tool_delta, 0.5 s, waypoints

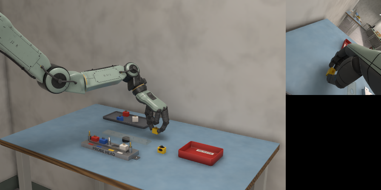R 58 548 1445, 0 100 0, 85 0 -53, 23, tips 20 36 148, 31 78 150, 9 77 150, -14 52 68. Camera 592, 0 27 96, 100 0 0

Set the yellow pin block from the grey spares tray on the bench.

R500501517499500502485t501514496i499493498m500492497r500499500
